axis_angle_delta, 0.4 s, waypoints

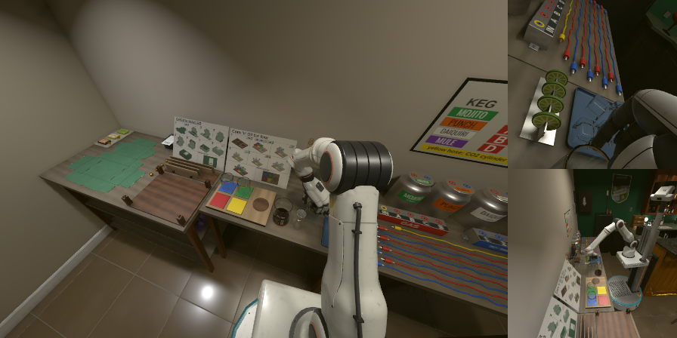R 571 -11 80, 0 0 -100, -44 -90 0, 58, tips 21 12 177, 22 121 178, 9 62 105, -14 57 94, -30 56 84. Base. Camera 22 176 817, 70 17 -69, 24 -97 0

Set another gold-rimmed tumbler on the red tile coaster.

position: 0.0 0.0 0.0; gripper: 5.1; thumb: 0.0 0.5 0.0; index: 0.0 -0.4 0.0; middle: 0.0 0.0 0.0; ring: 0.0 0.0 0.0; little: 0.0 0.0 0.0
base: 0.0 0.0 0.0
